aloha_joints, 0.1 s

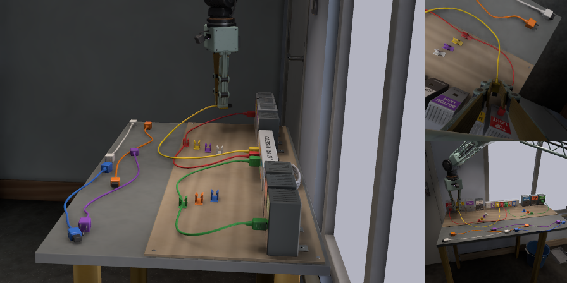R joints -53 67 54 -1 57 36, 667 839 916, 4 1 -100, -31 95 0, 21. Torso joints 222. Base. Camera 730 -1161 1330, -4 96 -27, 100 5 3
[-0.928, 1.176, 0.939, -0.023, 0.995, 0.620, 0.12, 0.222, 0.000, 0.000, 0.000]

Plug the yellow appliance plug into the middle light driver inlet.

[-0.909, 1.187, 0.919, -0.028, 1.006, 0.769, 0.00, 0.222, 0.000, 0.000, 0.000]
